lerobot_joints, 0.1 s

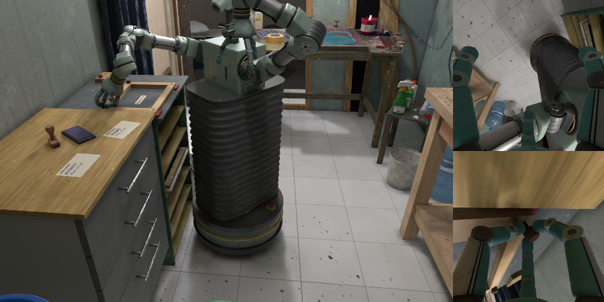R joints 110 17 -110 85 -144 120 -102, 618 -186 967, 35 -50 -79, 45 -65 61, 17, tips 0 -14 144, 16 7 145, -17 8 145. L joints 170 59 -122 104 -117 164 -75, 274 360 1210, 0 0 -100, 68 -74 0, 142, tips 0 82 147, 71 -41 147, -71 -41 147. Torso joints 265. Base. Camera 1113 1346 1599, -53 -68 -51, -78 62 -2
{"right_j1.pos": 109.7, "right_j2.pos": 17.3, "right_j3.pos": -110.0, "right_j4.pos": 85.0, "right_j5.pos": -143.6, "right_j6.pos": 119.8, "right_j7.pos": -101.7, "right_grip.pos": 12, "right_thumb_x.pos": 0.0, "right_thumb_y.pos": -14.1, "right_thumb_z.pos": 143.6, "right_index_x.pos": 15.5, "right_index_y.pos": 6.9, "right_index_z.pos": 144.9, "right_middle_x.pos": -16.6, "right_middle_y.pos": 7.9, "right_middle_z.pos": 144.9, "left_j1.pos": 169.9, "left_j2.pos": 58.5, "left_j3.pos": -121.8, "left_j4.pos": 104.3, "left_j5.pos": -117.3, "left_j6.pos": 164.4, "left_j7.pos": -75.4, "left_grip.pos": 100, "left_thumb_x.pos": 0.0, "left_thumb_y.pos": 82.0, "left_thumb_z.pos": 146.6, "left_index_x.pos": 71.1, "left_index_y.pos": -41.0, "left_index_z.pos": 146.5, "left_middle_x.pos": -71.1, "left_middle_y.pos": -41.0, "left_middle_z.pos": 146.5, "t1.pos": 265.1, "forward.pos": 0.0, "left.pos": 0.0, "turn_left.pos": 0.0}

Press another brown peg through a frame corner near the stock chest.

{"right_j1.pos": 109.1, "right_j2.pos": 17.3, "right_j3.pos": -110.1, "right_j4.pos": 85.1, "right_j5.pos": -143.8, "right_j6.pos": 119.4, "right_j7.pos": -101.2, "right_grip.pos": 0, "right_thumb_x.pos": 0.0, "right_thumb_y.pos": -11.7, "right_thumb_z.pos": 141.8, "right_index_x.pos": 2.9, "right_index_y.pos": 4.2, "right_index_z.pos": 138.9, "right_middle_x.pos": -4.7, "right_middle_y.pos": 5.4, "right_middle_z.pos": 139.9, "left_j1.pos": 169.8, "left_j2.pos": 58.5, "left_j3.pos": -121.7, "left_j4.pos": 104.3, "left_j5.pos": -117.3, "left_j6.pos": 164.4, "left_j7.pos": -75.4, "left_grip.pos": 100, "left_thumb_x.pos": 0.0, "left_thumb_y.pos": 82.0, "left_thumb_z.pos": 146.6, "left_index_x.pos": 71.1, "left_index_y.pos": -41.0, "left_index_z.pos": 146.5, "left_middle_x.pos": -71.1, "left_middle_y.pos": -41.0, "left_middle_z.pos": 146.5, "t1.pos": 265.1, "forward.pos": 0.1, "left.pos": 0.0, "turn_left.pos": 0.0}
